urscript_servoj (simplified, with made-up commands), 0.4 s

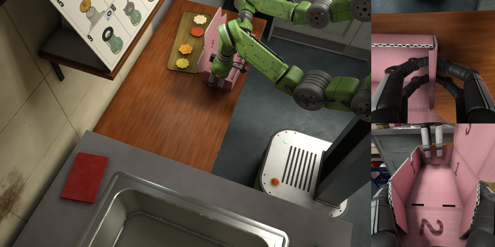R joints 16 9 30 41 115 -129 31, 514 -86 850, -1 95 -31, 100 2 0, 125, tips 19 -71 148, 18 70 146, -18 67 146, -18 -67 146. L joints -14 -9 59 58 45 -129 -32, 519 96 853, 9 0 -100, 4 100 1, 4, tips 18 8 143, 18 -12 143, -18 -12 142, -18 8 143. Torso joints 705. Base. Camera 342 874 1831, 19 -49 -85, -93 -37 0
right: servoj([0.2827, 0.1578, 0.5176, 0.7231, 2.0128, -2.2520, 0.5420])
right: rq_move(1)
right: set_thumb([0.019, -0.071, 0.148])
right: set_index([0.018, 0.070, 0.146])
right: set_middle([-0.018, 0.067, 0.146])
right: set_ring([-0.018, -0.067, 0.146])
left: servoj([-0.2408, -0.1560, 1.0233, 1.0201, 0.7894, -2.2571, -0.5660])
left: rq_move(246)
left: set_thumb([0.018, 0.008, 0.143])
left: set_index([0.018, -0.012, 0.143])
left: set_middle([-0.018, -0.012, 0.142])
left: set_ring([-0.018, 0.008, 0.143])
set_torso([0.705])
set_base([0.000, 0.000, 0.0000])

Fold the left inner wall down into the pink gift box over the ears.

right: servoj([0.2812, 0.1626, 0.5146, 0.7208, 2.0073, -2.2478, 0.5408])
right: rq_move(32)
right: set_thumb([0.019, -0.069, 0.148])
right: set_index([0.018, 0.066, 0.147])
right: set_middle([-0.018, 0.062, 0.147])
right: set_ring([-0.018, -0.061, 0.148])
left: servoj([-0.2386, -0.1453, 0.9949, 1.0171, 0.7700, -2.2257, -0.5888])
left: rq_move(255)
left: set_thumb([0.018, -0.002, 0.137])
left: set_index([0.018, 0.004, 0.135])
left: set_middle([-0.018, 0.007, 0.134])
left: set_ring([-0.018, -0.012, 0.132])
